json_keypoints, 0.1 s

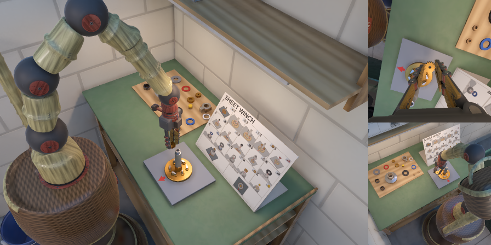R 471 -19 116, 1 1 -100, 88 47 1, 31. Base. Camera 128 -778 1104, 33 61 -72, 88 -47 0
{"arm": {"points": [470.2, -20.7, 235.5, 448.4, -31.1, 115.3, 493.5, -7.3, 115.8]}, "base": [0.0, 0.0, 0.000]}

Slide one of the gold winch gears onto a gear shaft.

{"arm": {"points": [456.2, -66.9, 230.2, 437.0, -75.0, 110.2, 475.9, -57.9, 110.3]}}
